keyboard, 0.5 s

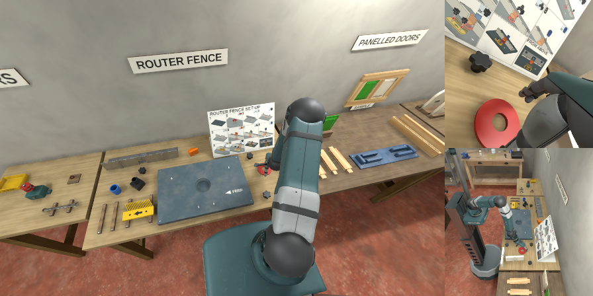R 263 874 562, 0 100 0, 25 -1 97, 96, tips 15 -12 123, 21 106 124, 4 106 125. Base. Camera 925, 0 78 62, 100 0 0

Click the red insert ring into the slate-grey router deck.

> a2 f27 w11 q1
